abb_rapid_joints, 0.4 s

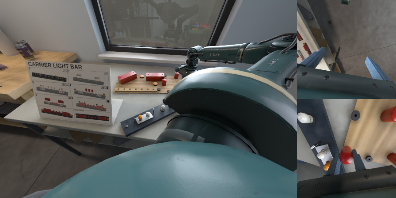R joints 68 114 -87 99 -84 72 -84, 218 -622 66, 0 -1 -100, 92 -38 0, 32. L joints 124 42 -108 88 114 -97 44, 482 231 285, 0 0 -100, 0 100 0, 110. Torso joints 345. Base. Head -52 46. Camera 79 -63 475, 43 -55 -72, -78 -62 0
T_ROB_R: MoveAbsJ [68.1,114.4,-86.5,98.7,-83.9,72.2,-83.8], vmax, fine, tool0;
T_ROB_R: g_MoveTo 31.8;
T_ROB_L: MoveAbsJ [123.9,42.2,-107.8,88.3,114.4,-96.6,43.6], vmax, fine, tool0;
T_ROB_L: g_MoveTo 110.0;
Set_torso [345.5];
Set_base [0.0,0.0,0.0];
Set_head [-51.5,45.8];

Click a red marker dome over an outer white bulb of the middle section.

T_ROB_R: MoveAbsJ [68.9,121.5,-80.1,114.5,-83.9,78.2,-74.2], vmax, fine, tool0;
T_ROB_R: g_MoveTo 24.0;
Set_base [0.1,0.0,0.0];
